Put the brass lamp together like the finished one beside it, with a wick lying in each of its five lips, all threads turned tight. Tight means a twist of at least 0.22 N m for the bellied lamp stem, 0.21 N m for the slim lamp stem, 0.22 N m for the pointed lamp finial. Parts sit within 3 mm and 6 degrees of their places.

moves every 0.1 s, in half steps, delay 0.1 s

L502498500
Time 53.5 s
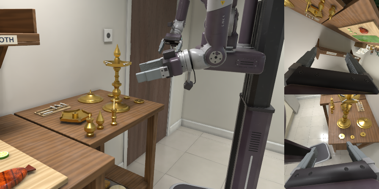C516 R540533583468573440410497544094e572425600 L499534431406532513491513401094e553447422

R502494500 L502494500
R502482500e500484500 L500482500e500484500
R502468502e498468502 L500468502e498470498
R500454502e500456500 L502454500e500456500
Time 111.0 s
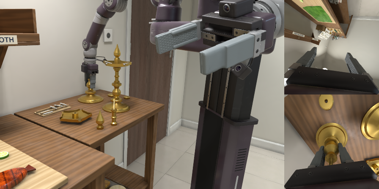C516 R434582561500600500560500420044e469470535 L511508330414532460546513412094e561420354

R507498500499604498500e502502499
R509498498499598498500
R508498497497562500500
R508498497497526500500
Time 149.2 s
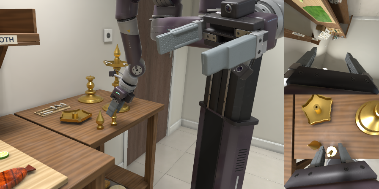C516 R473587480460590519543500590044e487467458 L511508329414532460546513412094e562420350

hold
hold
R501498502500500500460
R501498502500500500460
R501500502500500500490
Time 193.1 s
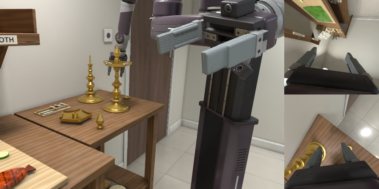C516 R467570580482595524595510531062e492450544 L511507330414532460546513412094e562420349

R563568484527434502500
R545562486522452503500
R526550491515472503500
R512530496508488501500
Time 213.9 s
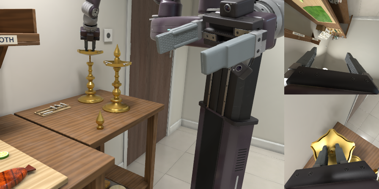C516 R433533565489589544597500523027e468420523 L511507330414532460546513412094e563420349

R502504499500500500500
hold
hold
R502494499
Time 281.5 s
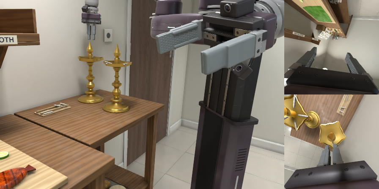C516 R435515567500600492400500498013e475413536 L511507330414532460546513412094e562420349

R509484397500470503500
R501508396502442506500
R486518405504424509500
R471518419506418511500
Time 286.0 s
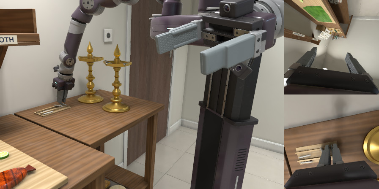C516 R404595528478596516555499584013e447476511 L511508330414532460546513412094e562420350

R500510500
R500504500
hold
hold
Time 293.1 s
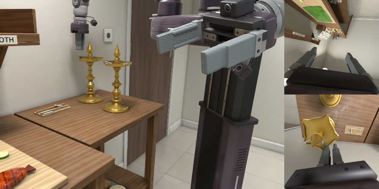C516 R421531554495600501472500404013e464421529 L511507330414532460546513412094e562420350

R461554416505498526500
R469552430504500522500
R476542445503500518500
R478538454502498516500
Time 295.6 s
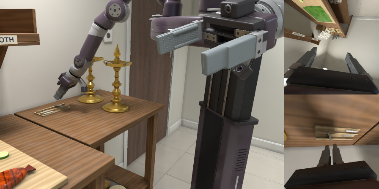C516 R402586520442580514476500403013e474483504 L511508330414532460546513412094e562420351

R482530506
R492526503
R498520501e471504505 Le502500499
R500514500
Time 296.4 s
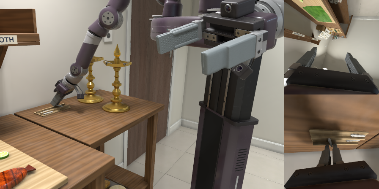C516 R397595521442580514476500403013e467490505 L511508330414532460546513412094e562420351

hold
hold
hold
hold
hold
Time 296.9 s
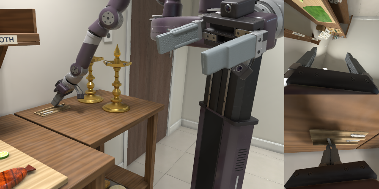C516 R397595521442580514476500403006e467490505 L511508330414532460546513412094e562420351

R506478501498504497500e488468501
R508454504494512495500
R507432510486528491500
R517430515479542486500
R519424518478548484500
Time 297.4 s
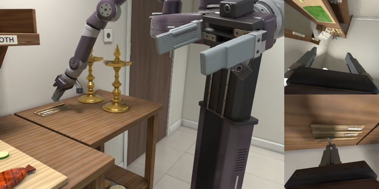C516 R398588522446583516466496406006e464480506 L511508330414532460546513412094e562421349

R524426522481552485500
R527426525483554485500
R526426528485554484500
R529428528486554485500
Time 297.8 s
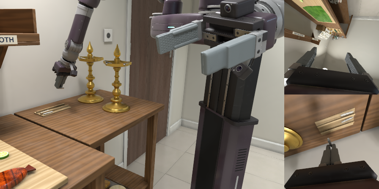C516 R402572526461590520434489425006e454457508 L511508330414532460546513412094e562420349

R532428529489556486500
R533428530493558488500
R535432529494558489500
R535430529494558489500
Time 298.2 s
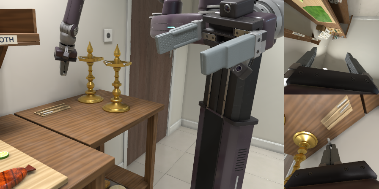C516 R407557532479594525410491458006e448439510 L511508330414532460546513412094e562420349

R535432529497556490500
R534432532500556490500
R534432534503558490500
R538436539506558491500
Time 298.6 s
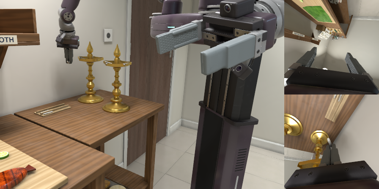C516 R413545537494596529400496492006e452428512 L511508330414532460546513412094e562420349

R540440542508558491500
R544458552512556493500
R548478556515554493500
R542500548514542495500
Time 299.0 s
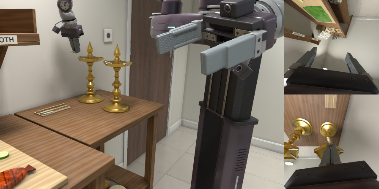C516 R421532545512594532405501533006e456423515 L511508330414532460546513412094e562420349

R530514535509528496500
R515514519506514498500
R506504508503506500500
hold
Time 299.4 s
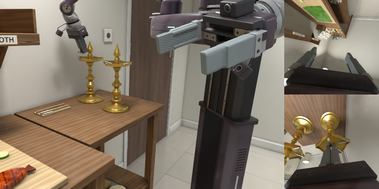C516 R428533554524591534418501557006e455426519 L511508330414532460546513412094e562420349

hold
hold
hold
hold
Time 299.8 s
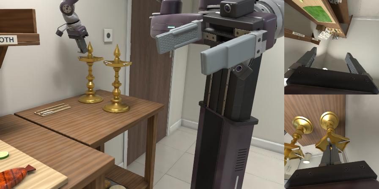C516 R428533554524590535418500557006e455426519 L511508330414532460546513412094e562420349

R504508505
R506518508499500498500
R508524511
R508526514
R506524511
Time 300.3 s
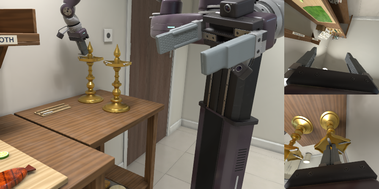C516 R429536556525590534418501558006e454429520 L511508330414532460546513412094e562420349

R504522505500500500500
R503518500
R503512500
hold
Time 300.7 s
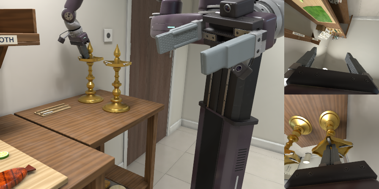C516 R430541557526590534418501558006e453433521 L511508330414532460546513412094e562420349

R503500500500500500510
R503498500500500500507
hold
hold
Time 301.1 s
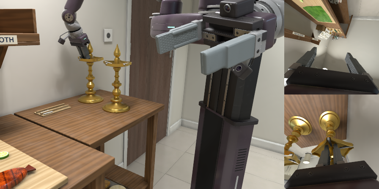C516 R430542557525590534418501558016e453433522 L511508330414532460546513412094e562420349

hold
hold
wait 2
R497474492500494500500
R490456480496486501500
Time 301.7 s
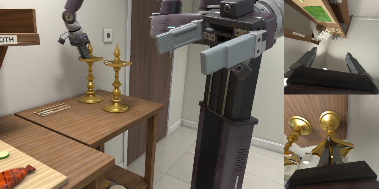C516 R430542557525590534418501558013e453433522 L511508330414532460546513412094e562420349

R474464452491470502500
R459494426488454504500
R452526418488444504500
R452550421491442504540
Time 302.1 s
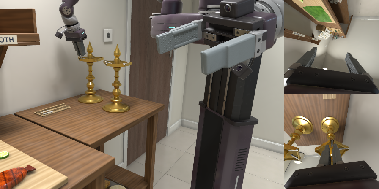C516 R426536550519592534410502544013e454427515 L511507330414532460546513412094e562420349

R455566428492440506540
R457572430493440508540
R458574432498440507512
R459574433500440507500
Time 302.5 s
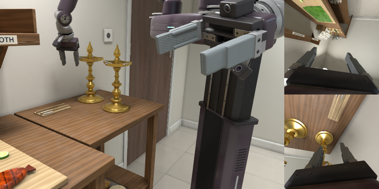C516 R414549533500595532400500498054e449434507 L511508330414532460546513412094e562420349

R460576435502440509500
R459576433504440509500
R459576433509440511500
R460576435511442511500
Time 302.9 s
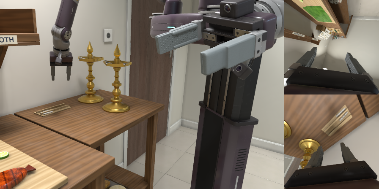C516 R406565519482594530410497456057e445447499 L511508330414532460546513412094e562420349

R461576436513444510500
R461574439514446509500
R468564451513456507500
R479550466510470507500
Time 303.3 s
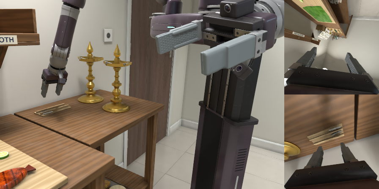C516 R399579507467590528431498427057e445464490 L511508330414532460546513412094e562420349

R491528484504484505500
R498510497
hold
hold
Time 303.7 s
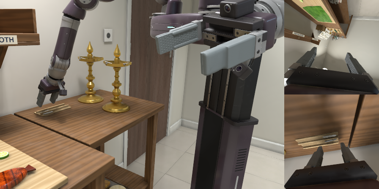C516 R395588501459587526446500416057e446473488 L511508330414532460546513412094e562420349

hold
hold
hold
R495506506502500503500
R485516514506500508500
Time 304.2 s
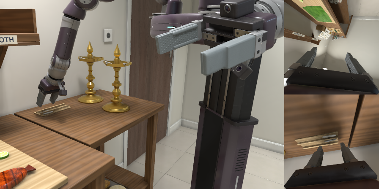C516 R395588501458587526446500416057e446473488 L511508330414532460546513412094e562420349

R479522519507502510500
R477522520506502511500
R484522515504500509500
R492522509
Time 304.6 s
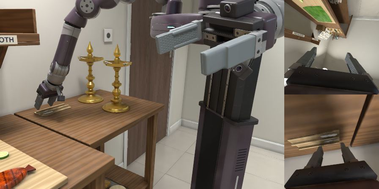C516 R390593505453583531446500416057e447481488 L511508330414532460546513412094e562420349

R496522505502500503500
R500520503
R500514500
R500508500
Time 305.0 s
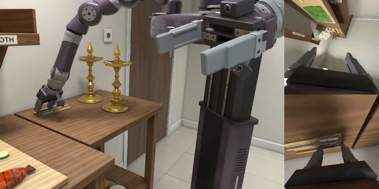C516 R389597506452582532446501416057e449488489 L511508330414532460546513412094e562420349

hold
hold
R501504502
hold
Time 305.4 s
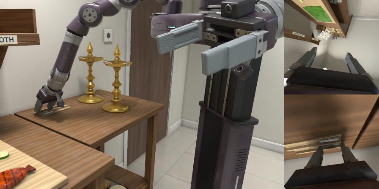C516 R389598506451581533446501416057e450489488 L511508330414532460546513412094e562420349

hold
R503502500
R503500500
hold
hold
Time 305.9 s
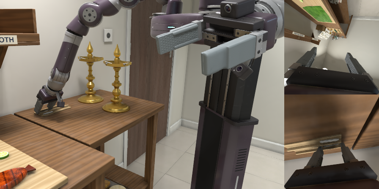C516 R389598505452581532446501416057e449489488 L511508330414532460546513412094e562420349

hold
R503498500498500501488
hold
hold
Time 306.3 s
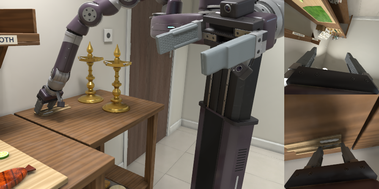C516 R390598505451581532446501416057e449488489 L511508330414532460546513412094e562420349

hold
hold
hold
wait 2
R501482504499492496500
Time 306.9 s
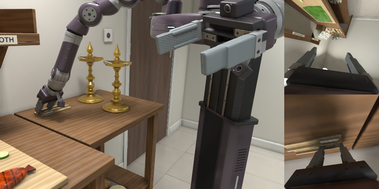C516 R390598505451581532446500416050e449488489 L511508330414532460546513412094e562420349

R503468508501482492500
R504470509500468487500
R509482508499456483500
R510490510498448481500
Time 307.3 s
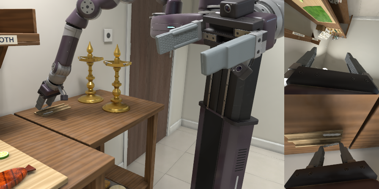C516 R390593506452585524461504408050e448481492 L511508330414532460546513412094e562420349

R508494511498446484500e500482546
R506498508499456488500
R506500505500468493500
R503498508499474496500
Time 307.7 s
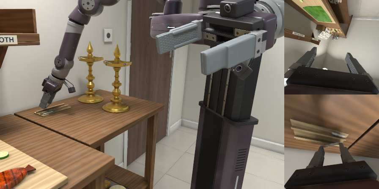C516 R392592508456590507494505400050e448478500 L511508330414532460546513412094e562420349

R504496509499474496500
R506498508498470497500
R509498506498462497500
R509500506496454498500
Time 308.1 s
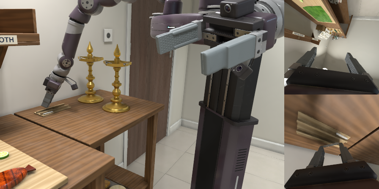C516 R392592509458591499511504401050e446476505 L511508330414532460546513412094e562420349

R510500507494448499500
R513500510496444501500
R513500510495442504500
R511502511495444506500
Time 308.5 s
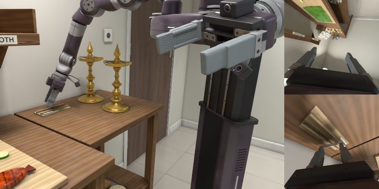C516 R394592511463591479550501414050e447478513 L511508330414532460546513412094e562420349

R510508510493454508500
R508512507495468506500
R505512504498482504500
R501508502
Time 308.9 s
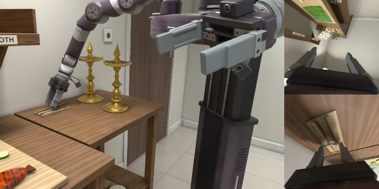C516 R396594512467588466572500431050e451485519 L511508330414532460546513412094e562420349

R500504500
R503500500500500500511
hold
hold
